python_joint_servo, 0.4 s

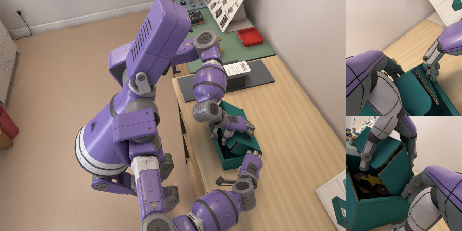R joints 122 95 -104 118 142 -38 -55, 416 -255 929, 6 46 -89, 65 66 39, 53, tips 15 13 125, 21 82 125, 4 80 125, -12 81 122. L joints 138 -8 -94 105 67 -96 113, 411 -170 975, 7 0 -100, -100 -1 -7, 87, tips 15 3 124, 21 -98 125, 4 -98 124, -13 -96 121. Torso joints 361. Base. Camera 159 -756 1898, 3 64 -77, 98 -16 -10
right.servo_j([2.135, 1.662, -1.813, 2.053, 2.485, -0.672, -0.954])
right.gripper.move(0.053)
right.move_thumb(0.015, 0.013, 0.125)
right.move_index(0.021, 0.082, 0.125)
right.move_middle(0.004, 0.080, 0.125)
right.move_ring(-0.012, 0.081, 0.122)
left.servo_j([2.408, -0.145, -1.649, 1.825, 1.169, -1.668, 1.976])
left.gripper.move(0.087)
left.move_thumb(0.015, 0.003, 0.124)
left.move_index(0.021, -0.098, 0.125)
left.move_middle(0.004, -0.098, 0.124)
left.move_ring(-0.013, -0.096, 0.121)
torso.move(0.361)
base.move(0.000, 0.000, 0.000)

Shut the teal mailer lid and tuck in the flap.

right.servo_j([2.129, 1.652, -1.817, 2.047, 2.469, -0.671, -0.942])
right.gripper.move(0.049)
right.move_thumb(0.015, 0.014, 0.125)
right.move_index(0.020, 0.075, 0.125)
right.move_ring(-0.013, 0.081, 0.122)
left.servo_j([2.341, -0.151, -1.657, 1.843, 1.099, -1.698, 1.994])
left.gripper.move(0.067)
left.move_thumb(0.015, -0.006, 0.125)
left.move_index(0.021, -0.090, 0.126)
left.move_middle(0.004, -0.094, 0.125)
left.move_ring(-0.013, -0.094, 0.122)
